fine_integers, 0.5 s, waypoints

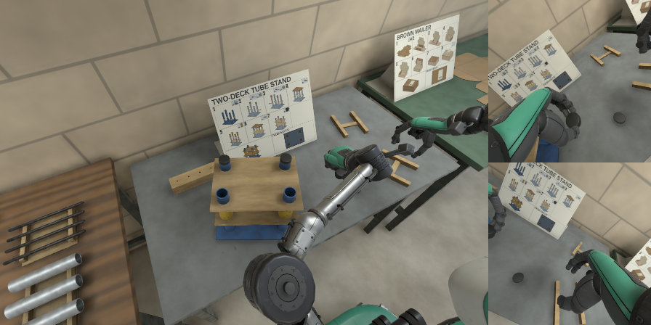R 545 -303 193, 0 15 -99, 100 0 0, 54, tips 14 12 124, 24 81 126, 7 81 126, -10 40 66, -22 40 59. L 572 -77 170, -2 -14 -99, -98 18 -1, 25, tips 15 -25 124, 24 -65 126, 6 -65 125, -10 -42 56, -22 -42 51. Base. Camera 312 357 770, 57 -24 -79, -43 -90 -4
54521,-30330,19308,-21379,-21449,-1571,5388,1445,1223,12435,2370,8116,12554,659,8106,12551,-1006,4024,6603,-2159,3958,5908,57247,-7700,17024,19397,-23321,1476,2480,1505,-2524,12412,2398,-6485,12557,577,-6523,12514,-1044,-4228,5603,-2202,-4173,5086,0,0,0

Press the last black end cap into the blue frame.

54503,-30297,19164,-21445,-21499,-1567,5408,1455,1191,12437,2368,8085,12554,656,8066,12550,-1011,4018,6541,-2091,3969,5855,53668,414,32615,23312,-19546,1636,1038,1679,-4434,11911,2233,-5437,12262,587,-5612,12147,-1073,-4254,5584,-2163,-4178,5066,6,0,0
